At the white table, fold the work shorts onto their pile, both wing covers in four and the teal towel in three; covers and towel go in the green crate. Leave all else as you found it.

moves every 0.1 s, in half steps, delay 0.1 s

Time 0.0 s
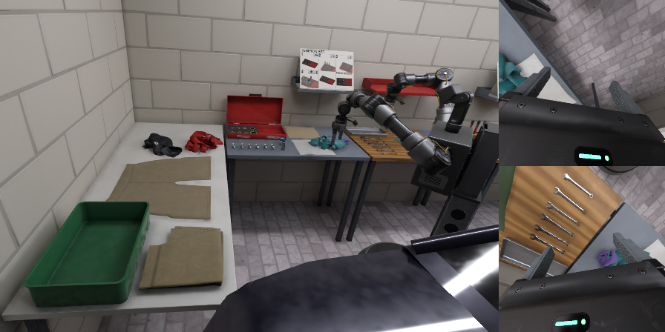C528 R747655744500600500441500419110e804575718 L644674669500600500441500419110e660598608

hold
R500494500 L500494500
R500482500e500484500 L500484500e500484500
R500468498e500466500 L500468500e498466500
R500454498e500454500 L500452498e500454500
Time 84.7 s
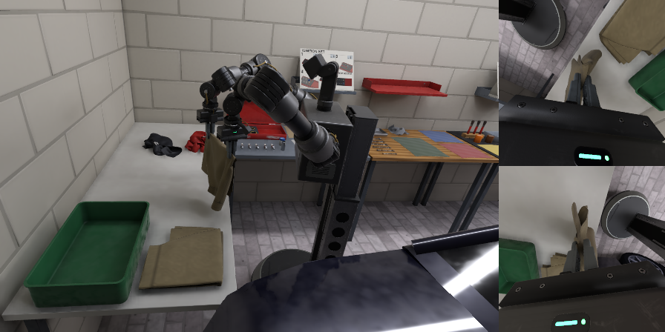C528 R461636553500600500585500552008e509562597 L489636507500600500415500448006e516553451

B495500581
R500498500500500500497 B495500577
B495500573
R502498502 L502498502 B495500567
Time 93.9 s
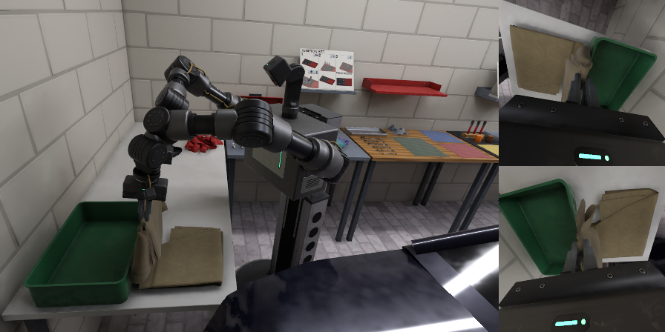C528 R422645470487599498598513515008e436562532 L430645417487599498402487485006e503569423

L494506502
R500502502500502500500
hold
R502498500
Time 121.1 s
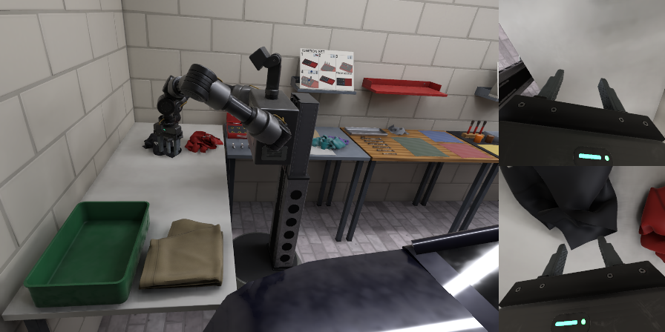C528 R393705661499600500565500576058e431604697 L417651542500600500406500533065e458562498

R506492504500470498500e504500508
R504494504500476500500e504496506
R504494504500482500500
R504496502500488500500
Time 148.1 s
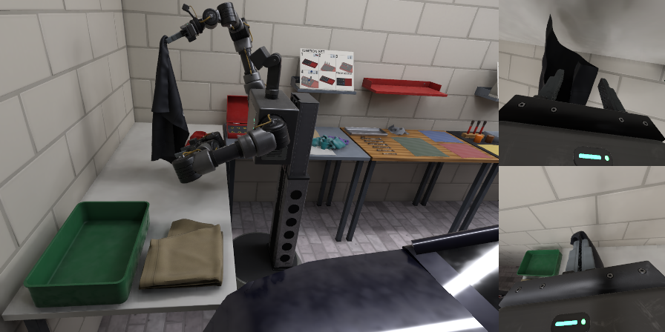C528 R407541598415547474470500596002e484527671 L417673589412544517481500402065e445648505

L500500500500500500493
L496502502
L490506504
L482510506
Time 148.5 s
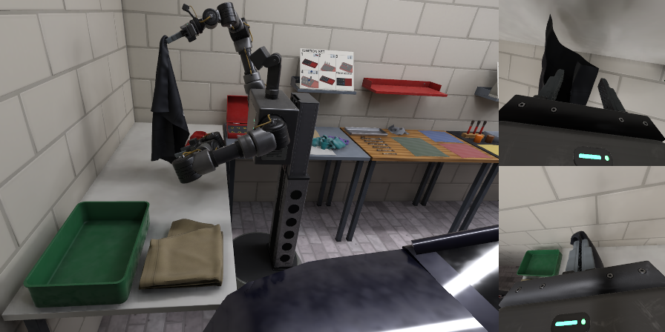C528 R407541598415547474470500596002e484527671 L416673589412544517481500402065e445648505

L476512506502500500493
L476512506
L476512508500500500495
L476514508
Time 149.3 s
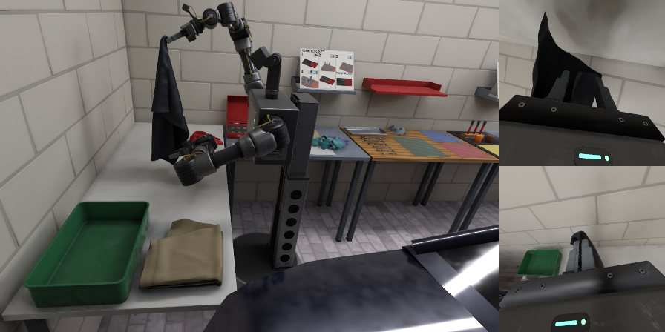C528 R407541598415547474470500596002e484527671 L407678592412544517481500402046e446651506

hold
hold
L502500500500500502494
hold
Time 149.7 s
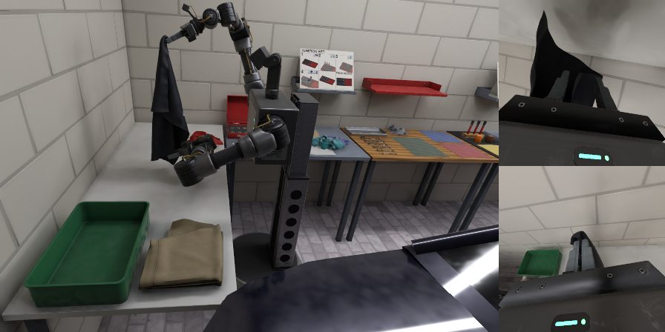C528 R407541598415547474470500596002e484527671 L406678592412544517481500402046e446652506

hold
L500502500500500498494
hold
L500500500500500500494
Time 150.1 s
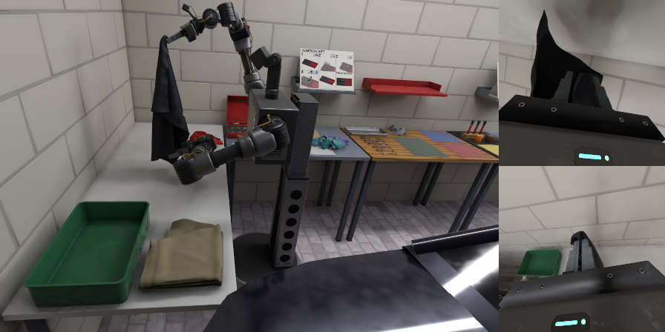C528 R407541598415547474470500596002e484527671 L406678592412544517481500402034e446651506

hold
L500498500500500500494
hold
L500500500500500500494
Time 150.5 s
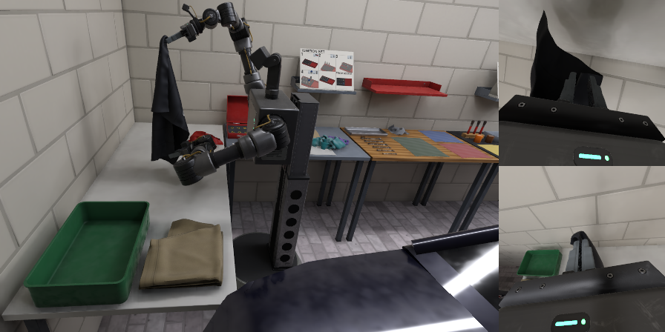C528 R407541598415547474470500596002e484527671 L406678592412544517481500402022e446651506

L500500500
L500500500500500500494
hold
L502500500500500500497
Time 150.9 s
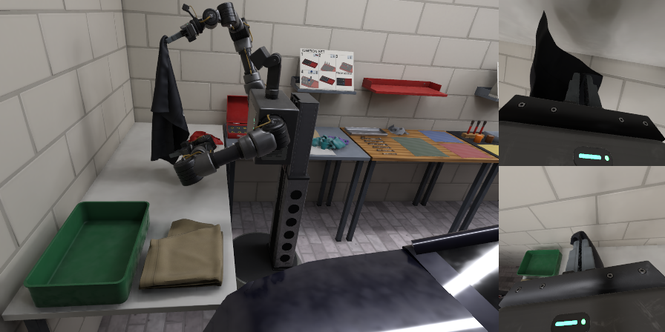C528 R407541598415547474470500596002e484527671 L406679592412544517481500402010e446651506

hold
L500500500500500500497
hold
hold
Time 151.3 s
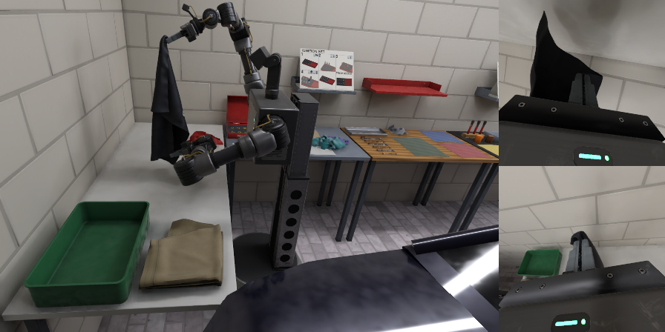C528 R407541598415547474470500596002e484527671 L406679592412544517481500402002e446651506

hold
hold
L500498500500504500504
R502500500502498500500 L500498502500508500500
R500500500504496500500 L502500502500514500500
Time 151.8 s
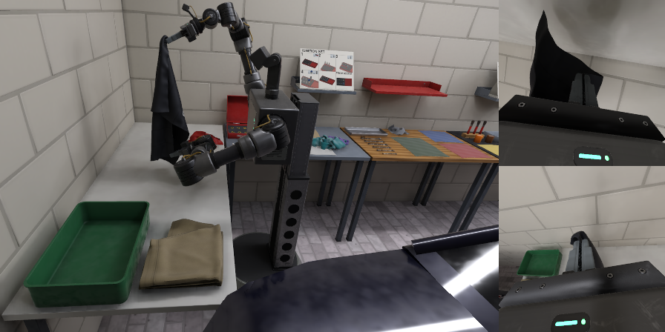C528 R407541598415547474470500596002e484527671 L406679592412544518480500402002e446652505

R500500500504496498500 L502500500500516500500
R498500500506496498500 L500498500500520500500
R498500500508494500500 L500496502500524498500
R496500500508494500500 L500494500500526500500e600638492
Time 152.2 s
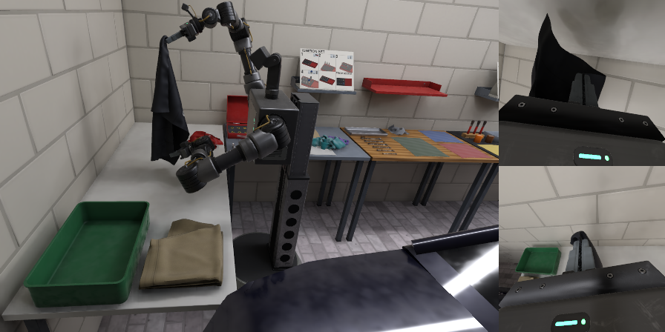C528 R406541598417548473468497595002e483527671 L406678593415544527469500405002e451658500

R496500500506494500500 L496494492500524502500e590610508
R496500502506494498500 L492488490500524502500e562566516
R492502506508494498500 L494498484500528498500e538540512
R490500506508494498500 L494496480498534498500e506500486
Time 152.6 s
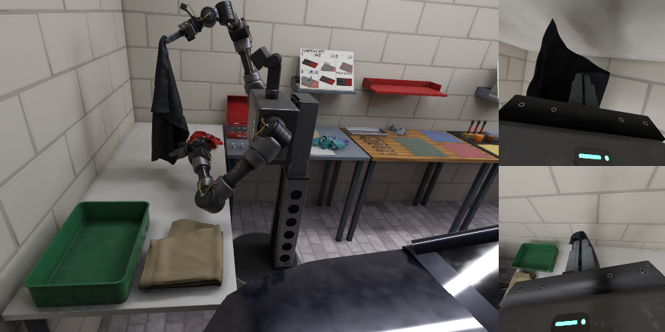C528 R406541598418550472464492593002e483527671 L405677592421544543452500412002e470682501

R490500504510492500500 L494498478498536496500e484472462
R488500504510492500500 L494492476498536496500e476454450
R488502508512490498500 L494488472494536494500e468442450
R486502516516488496500 L492484466488532492500
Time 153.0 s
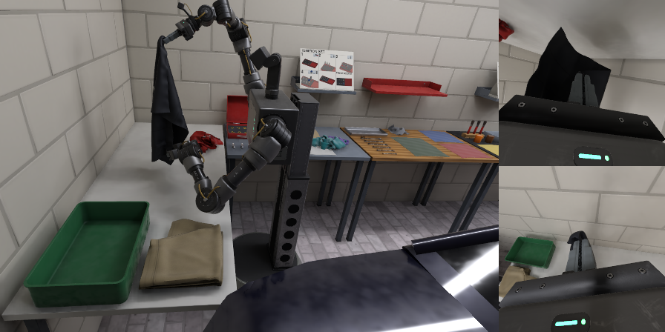C528 R403542599420553472459486590002e482527671 L404676587435546560432500426002e469679495

R482504528518484496500 L490480454482528488500
R478504538520484496500 L488474442478526486500e450396452
R474504546520484498500 L484464432476524486500e452374444
R474502550518484498500 L484460428476524486500e462366444
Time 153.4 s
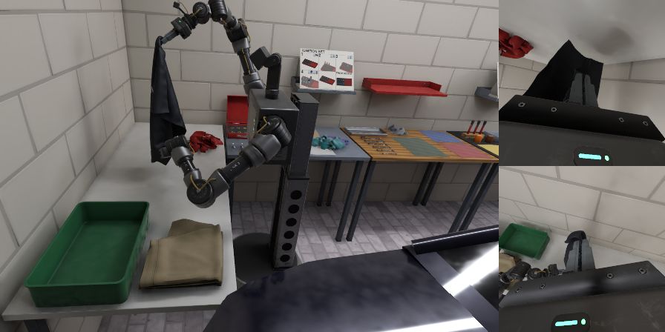C528 R399542604425559471449476583002e480528673 L402672578452557567418498443002e461662485

R474504550518486496500 L486458428478522486500e474370452
R474504552520486496500 L486456430478522488500e482372462
R474506550520484498500 L486452428476520492500e486376474
R474510548520484498500 L486448430474516498500e492382482
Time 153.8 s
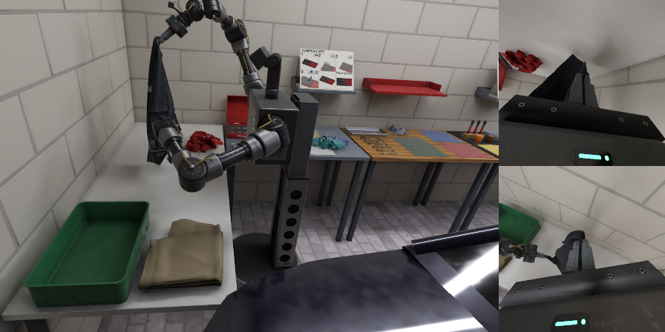C528 R393543615429564471440466572002e479529675 L400663562469572562410499457002e455635474

R474518548522484496500e496504500 L484446434472512506500e500384486
R472524548522484496500e486506498 L482442434470510512500e508384488
R474530544522484496500e476512506 L484442436470508514500e514388492
R474538544520484496500e476514510 L486440438470508514500e518394498
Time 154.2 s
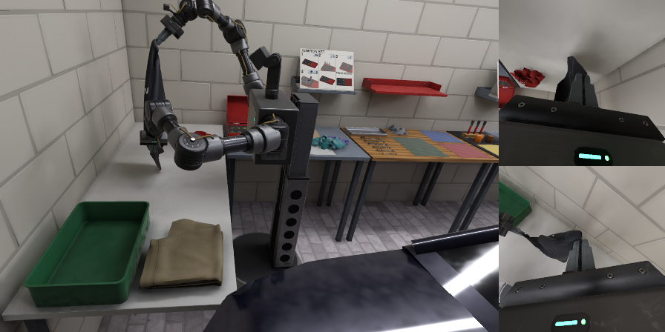C528 R387547625434570473431458558002e477530676 L396652548473582550406489468002e455610471

R474544544522484496500 L486438440470510514500e520396504
R474548540522482496500 L486434442468510514500e524396510
R478552534522482496500 L486432444468508514500e526400516
R480558530524482496500e472520512 L488432448470506514500e530404520
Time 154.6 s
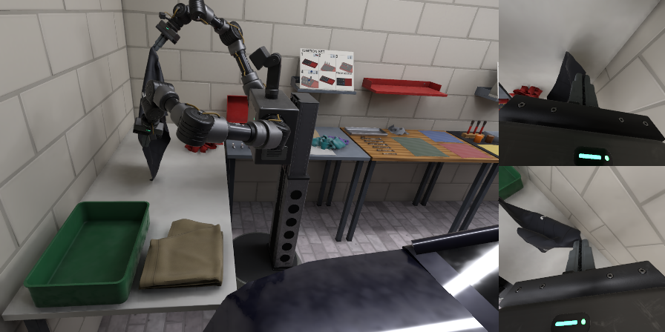C528 R381556633439576477423452542002e472533678 L393638534467589533406473478002e459588471

R482566526524480496500e470522516 L488430452474500512500e534410520
R482576524526480496500 L488428454478496512500e536414522
R484580520524482496500 L490434458480494510500e536424524
R488582516522482496500 L492438462482494510500e536430528
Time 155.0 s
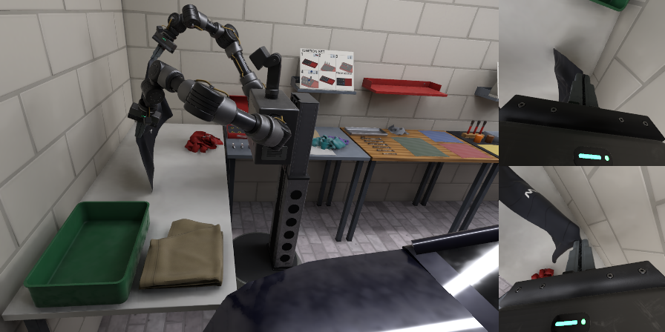C528 R377570639444581483417448521002e467537680 L391624524460590516409462486002e466569475

R490582514520484496500e468530522 L494444468484496508500e532438528
R490580512520484496500e466532520 L494446474486496508500e528448528
R492574510516486496500 L496454480486496508500e520460524
R494564506514488498500 L496464484488496506500
